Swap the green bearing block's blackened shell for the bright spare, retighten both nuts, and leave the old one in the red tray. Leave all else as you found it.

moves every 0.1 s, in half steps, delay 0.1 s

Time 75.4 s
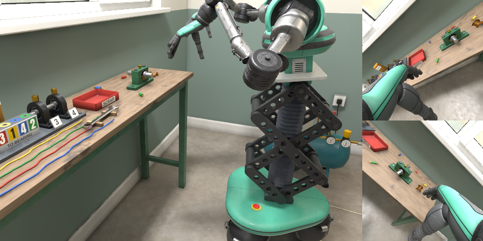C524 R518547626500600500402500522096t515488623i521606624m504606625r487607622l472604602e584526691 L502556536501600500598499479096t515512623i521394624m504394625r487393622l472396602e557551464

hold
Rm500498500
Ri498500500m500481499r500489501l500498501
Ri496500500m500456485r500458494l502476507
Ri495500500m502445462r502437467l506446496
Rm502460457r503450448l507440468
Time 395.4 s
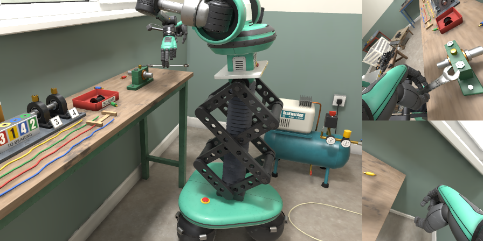C524 R495564696495600503415494552017t515524625i515569625m506544575r490540566l479539560e602528697 L478583616502600499501501600013t515468624i524440625m506440625r490457556l478458551e465509564

L491500520503474499500e498542503
L492500509500486500500e499526502
Le500508500
hold
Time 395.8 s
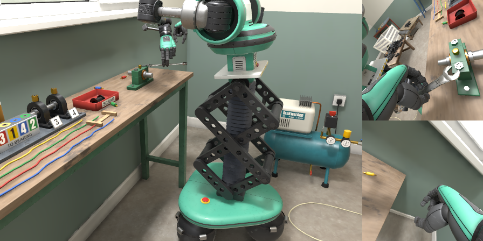C524 R495565695495600503415494552017t515524625i515569625m506544575r490540566l479539560e602528697 L476583620502600500485501599013t515468624i524440625m506440625r490457556l478458551e466517566

L500498500502500501500
hold
hold
L499498497500504500500
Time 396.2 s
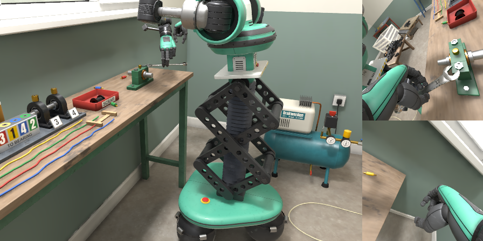C524 R495564695495600503415494552017t515524625i515569625m506544575r490540566l479539560e602528697 L476583620502600500485500599013t515468624i524440625m506440625r490457556l478458551e465517566

L497498496500508500500e497508496
L496498495
L495498497500504500500
L496498495
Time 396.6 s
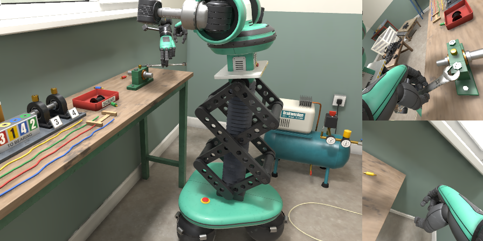C524 R495564696495600503415494552017t515524625i515569625m506544575r490540566l479539560e602528697 L476583619502600500488500599013t515468624i524440625m506440625r490457556l478458551e465518565

L499498493500504500500
L501498489500508500500
L501498487500514500500e497484494
L500500484500516500500e498476492
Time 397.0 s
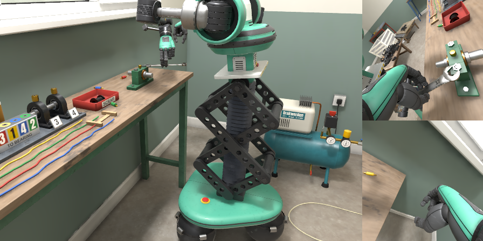C524 R495565696495600503415494552017t515524625i515569625m506544575r490540566l479539560e602528697 L476583617502600500493500600013t515468624i524440625m506440625r490457556l478458551e464517564

L501500482499518502500e498476492
L500498484500516500500e498476492
L498500487500514500500e498480495
L495496493500508500500e501482498
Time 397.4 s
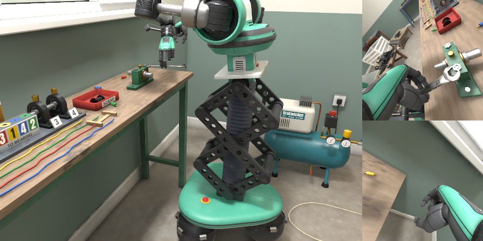C524 R495565695495600503415494552017t515524625i515569625m506544575r490540566l479539560e602528697 L475583614502600500505500600013t515468624i524440625m506440625r490457556l478458551e464512562

L495498497e503484502
Le503486502
hold
hold
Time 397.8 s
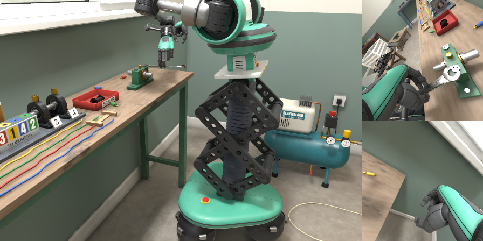C524 R495564695495600503415494552017t515524625i515569625m506544575r490540566l479539560e602527697 L474583614502600500508500600013t515468624i524440625m506440625r490457556l478458551e464509562

hold
L494498499
L488498500
L487500499
L488500498
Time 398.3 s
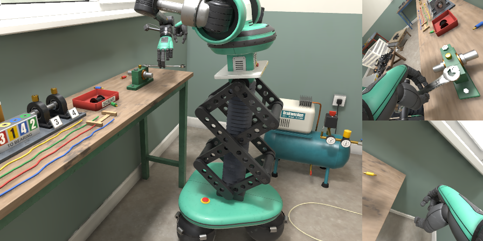C524 R495564695495600503415494552017t515524625i515569625m506544575r490540566l479539560e602528697 L473583614502600500508500600013t515468624i524440625m506440625r490457556l478458551e464509562

L488498498
L492498498
hold
hold
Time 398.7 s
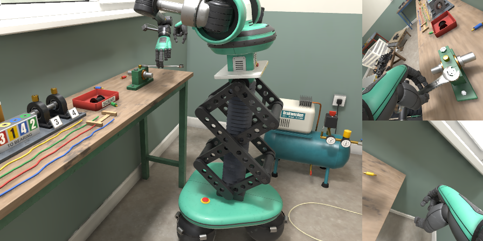C524 R495564695495600503415494552017t515524625i515569625m506544575r490540566l479539560e602528697 L471583613502600500508500600013t514468624i524440625m506440625r490457556l478458551e464509561

hold
L497500489500514500500t503478492i498511496m500510495
L494500478500528500500t503476491i497512496m500511495
L493498471500534500500t503475491
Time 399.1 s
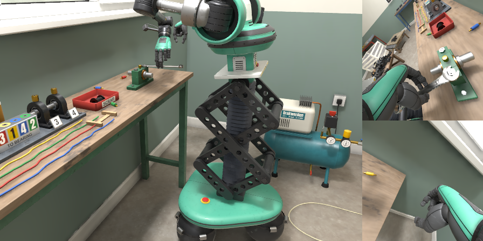C524 R495565696495600503415494552017t515524625i515569625m506544575r490540566l479539560e602528697 L471583612502600500514500599012t515468624i524441625m506441624r490457556l478458551e464509561

L492498470499534502500i498511496
L494500478499522502500t503474490m499508497
Li499510496
hold
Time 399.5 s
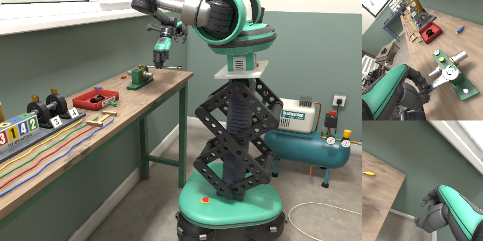C524 R495565696495600503415494552017t515524625i515569625m506544575r490540566l479539560e602528697 L470583609502600500533500594012t515470625i523442625m506443624r490457556l478458551e462506557

hold
L496498491500502500500
L495498488500504500500
hold
L496500491t502472489i499508497m500505497
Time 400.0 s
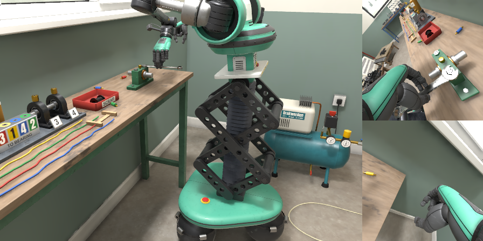C524 R495565696495600503415494552017t515524625i515569625m506544575r490540566l479539560e602528697 L470583608502600500534499594012t515471625i523443625m506444624r490457556l478458551e462506556

L497500494
L497500494497500501500
hold
hold
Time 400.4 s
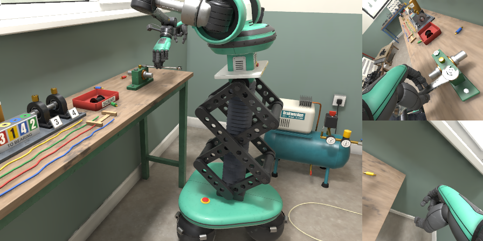C524 R495565696495600503415494552017t515524625i515569625m506544575r490540566l479539560e602528697 L470583608502600500535500594012t515470624i524442625m506443624r490457556l478458551e462506556

L496500491500504500500
L495500488500508500500
L493498487499508502500
L493498487499508502500
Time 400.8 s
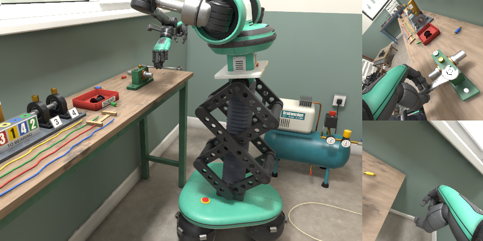C524 R495565696495600503415494552017t515524625i515569625m506544575r490540566l479539560e602528697 L470583608502600500538499593012t515470624i524442625m506443624r490457556l478458551e462505555

L493500487499510502500
L493500487498508499500
L493498487498504499500
hold
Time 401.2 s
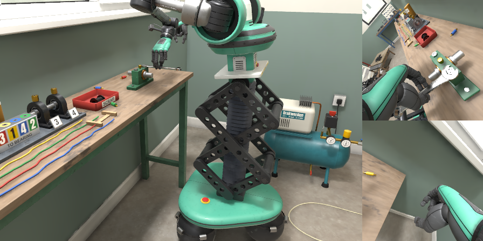C524 R495565696495600503415494552017t515524625i515569625m506544575r490540566l479539560e602528697 L470583607502600500543499590012t515470624i524442625m506443624r490457556l478458551e462505554

hold
L495500493499500502500
hold
Lm500505498
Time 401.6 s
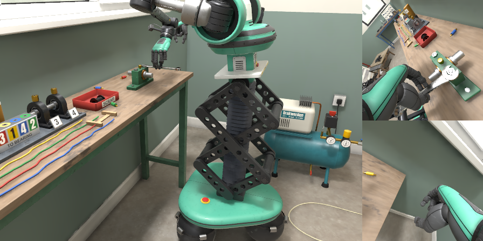C524 R495565696495600503415494552017t515524625i515569625m506544575r490540566l479539560e602528697 L469583606502600500544499590012t515470624i524442625m506443624r490457556l478458551e461505554

L494498490499504502500
L493498487499508502500
L492500486500510500500
L492500486498510499500
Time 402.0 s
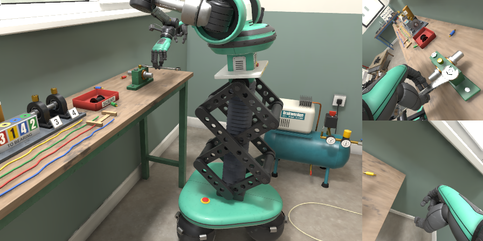C524 R495565696495600503415494552017t515524625i515569625m506544575r490540566l479539560e602528697 L469583606501600500547500588012t515470624i524442625m506443624r490457556l478458551e461504553

L492500486497508501500
L492498486499508502500
hold
hold
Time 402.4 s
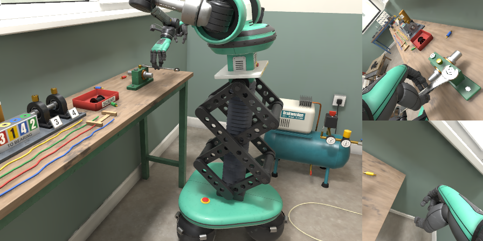C524 R495565696495600503415494552017t515524625i515569625m506544575r490540566l479539560e602528697 L469583605502600499553500585012t515470624i524442625m506443624r490457556l478458551e461503552

L493500492
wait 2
L492500489497504501500t501471489m500504499
L492500486497508501500
L490498485499510502500
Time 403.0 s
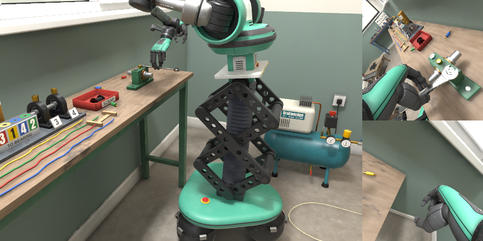C524 R496565696495600503415494552017t515524625i515569625m506544575r490540566l479539560e602528697 L469583604502600499554500584012t515470624i524442625m506443624r490457556l478458551e461503551

L490498485500508500500
hold
L491500491499502502500
hold
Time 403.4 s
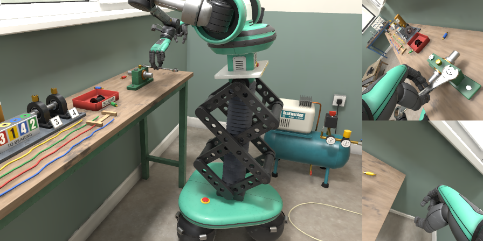C524 R496565696495600503415494552017t515524625i515569625m506544575r490540566l479539560e602528697 L468583603502600499559499581012t515470625i524442625m507443624r490457556l478458551e461503550

hold
L491500488499504502500
L489500487499506502500
L488498484499508502500
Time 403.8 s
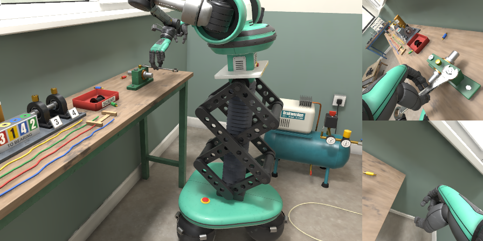C524 R496565696495600503415494552017t515524625i515569625m506544575r490540566l479539560e602528697 L468583603501600499561500579012t515470625i524442625m507443624r490457556l478458551e461502549

L489498487498508499500
L491500488498506499500i499507497
hold
L491500491499500502500
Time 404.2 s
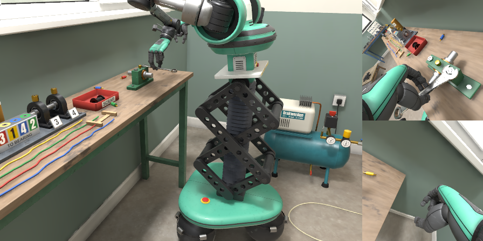C524 R496565696495600503415494552017t515524625i515569625m506544575r490540566l479539560e602528697 L467583602502600499564499576012t515471625i524442625m507443624r490457556l478458551e460502548

hold
L491498491499500502500
L491498488499504502500
L489500487499506502500
L487500486499508502500
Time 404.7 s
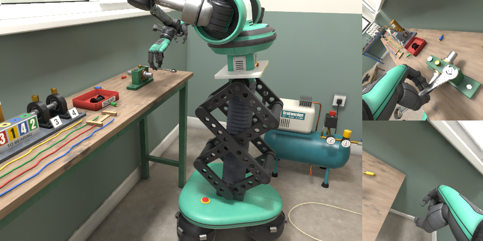C524 R496565696494600503415494552017t515524625i515569625m506544575r490540566l479539560e602528697 L467583602502600499566500575013t515471625i524442624m507443624r490457556l478458551e460502548

L487500486499508502500i499507498
L489498487499506502500m499503499
hold
hold
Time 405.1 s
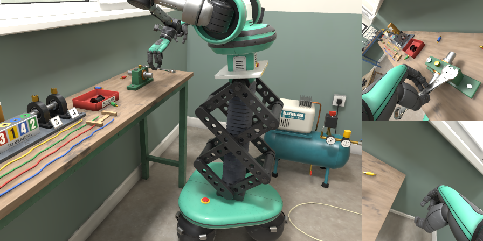C524 R496565696494600503415494552017t515524625i515569625m506544575r490540566l479539560e602528697 L466583601501600499570500571013t515471625i524442625m506443625r490457556l478458551e460501546

Lt501470488
L490500490
L488500489500502500500
L487500486500506500500
hold
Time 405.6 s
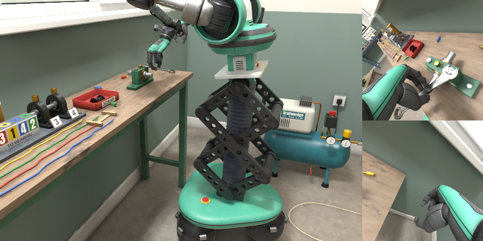C524 R496565696494600503415494552017t515524625i515569625m506544575r490540566l479539560e602528697 L466583601502600499571499570013t515471625i524442625m506444625r490457556l478458551e460501546

hold
L491500491497500501500
hold
L490500490499500502500
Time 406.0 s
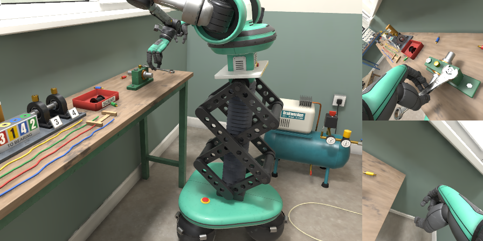C524 R496565696494600503415494552017t515524625i515569625m506544575r490540566l479539560e602528697 L466583600502600499572499569013t515471625i524442625m506444625r490457556l478458551e460501545

L488500489499504502500
L487500486499508502500
L485500485499508502500m500502499
L484500487499508502500
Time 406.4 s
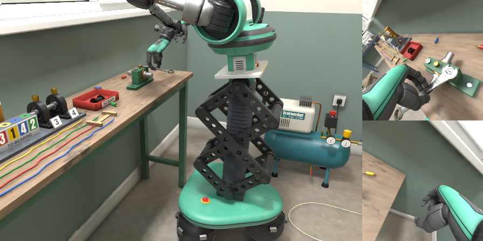C524 R496565696494600503415494552017t515524625i515569625m506544575r490540566l479539560e602528697 L465583600502600499575500566013t515471625i524443625m506444624r490457556l478458551e460500544

L486500488
Li498506498
hold
hold
L488498489499502502500
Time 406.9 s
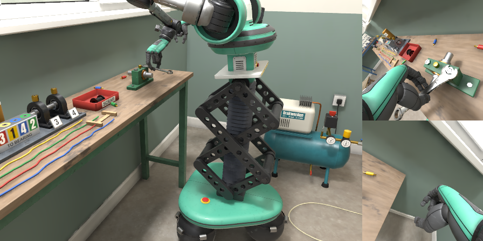C524 R496565696494600503415494552017t515524625i515569625m506544575r490540566l479539560e602528697 L465583600501600499577500564013t515471625i523443625m506444624r490457556l478458551e460500543

L486498488499506502500t500469488
L484500487500508500500
L483500486500508500500
hold
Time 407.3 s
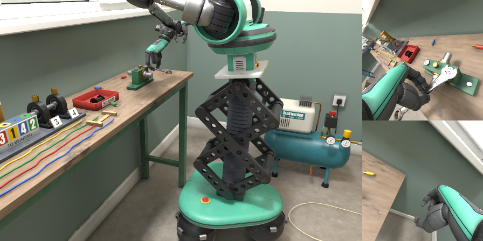C524 R496565696494600503415494552017t515524625i515569625m506544575r490540566l479539560e602528697 L464583599502600499580499560013t515471625i523443625m506444624r490457556l478458551e460499542

hold
hold
L490500490497498501500
L491500491497496501500
L492500493499494502500
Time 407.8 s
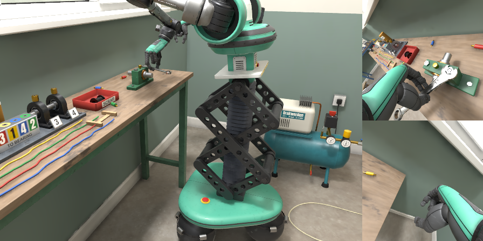C524 R496565696494600503415494552017t515524625i515569625m506544575r490540566l479539560e602528697 L464583599502600499581499559013t515471625i523443625m506444624r490457556l478458551e459499541

L492500493499494502500
L494500494499494502500
L494500494499494502500
L494498494500494500500
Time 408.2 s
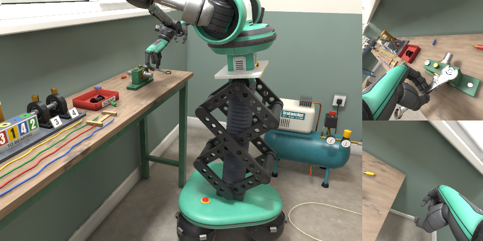C524 R496565696495600503415494552017t515524625i515569625m506544575r490540566l479539560e602528697 L464583599501600499578500562013t514471625i523442625m506443625r490457556l478458551e460500542

L496498495
L496500495499496502500
Lt502470488
hold
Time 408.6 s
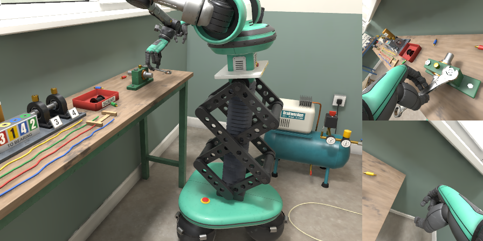C524 R495564696495600503415494552017t515524625i515569625m506544575r490540566l479539560e602528697 L464583599501600499577500564013t513470624i523442625m506442625r490457556l478458551e460500543

L495500493498500499500
hold
hold
L496498495500496500500
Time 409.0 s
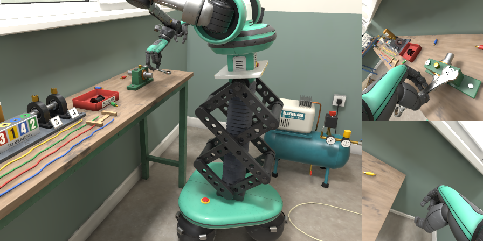C524 R495565696495600503415494552017t515524625i515569625m506544575r490540566l479539560e602528697 L464583599501600498576500565013t513470624i523442625m506442625r490457556l478458551e460500543

L497498496500494500500
L499500497500494500500
L499500497500494500500
L501500498500492500500t503470487i499508497m500506498
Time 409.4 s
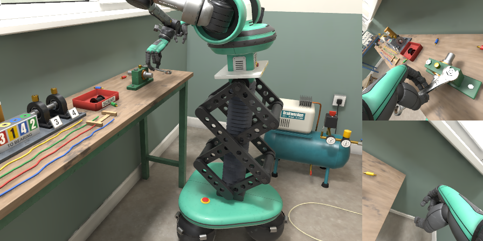C524 R495565696495600503415494552017t515524625i515569625m506544575r490540566l479539560e602528697 L465583599501600499574500567012t513469624i523441625m506441625r490457556l478458551e460500544

hold
L501500498500496500500
Lt503472488i499510497m499508497
hold
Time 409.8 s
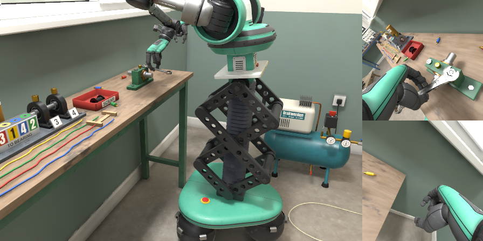C524 R495564696495600503415494552017t515524625i515569625m506544575r490540566l479539560e602528697 L465583600501600499572500570012t513467624i523440625m506440626r490457556l478458551e460501545

hold
L500498500500496500500
L502498501500494500500
L503500499500494500500
